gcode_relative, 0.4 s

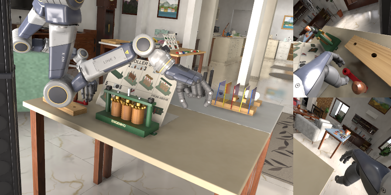R 461 -378 242, 31 -14 -94, 66 -68 32, 50, tips 15 14 125, 24 79 125, 6 79 125, -10 40 66, -22 39 60. L 253 310 37, 0 0 -100, -25 97 0, 41, tips 15 -19 125, 24 -74 126, 6 -74 125, -10 -41 66, -21 -39 60. Base. Camera 3 -998 479, 40 87 -30, 91 -39 10

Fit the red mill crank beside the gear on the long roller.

T1 G91 G1 X0.0 Y0.0 Z0.0 A0.0 B0.0 C0.0 S50.3
T2 G91 G1 X-0.2 Y-0.4 Z-14.9 A0.0 B0.0 C0.0 S5.4
T2 M100 (thumb) 0.0 -9.3 0.1
T2 M100 (index) 0.0 8.9 0.1
T2 M100 (middle) 0.0 10.4 0.1
